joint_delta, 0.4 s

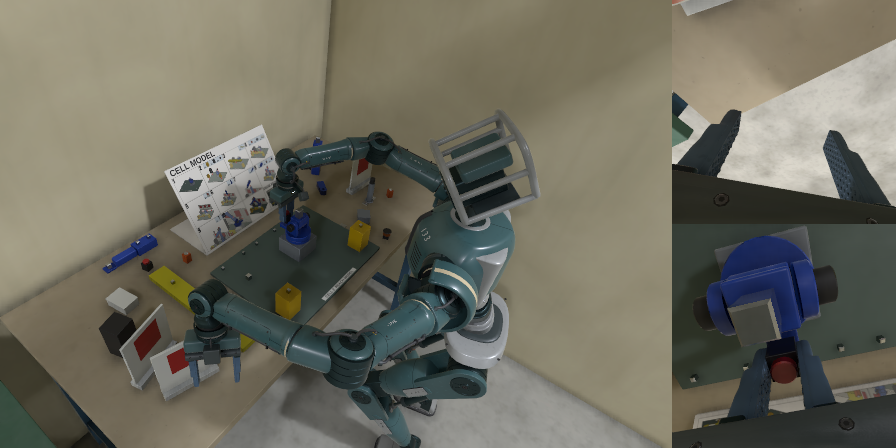R joints 105 6 -103 56 -72 88 -117, 568 -32 133, 1 1 -100, 25 97 1, 23. L joints 126 64 -129 75 -88 99 -54, 447 543 146, -15 25 -96, -85 -52 0, 75. Torso joints 291. Base. Camera 100 920 1029, 22 -72 -65, -93 -37 9

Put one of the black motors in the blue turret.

R490503497506494489503495
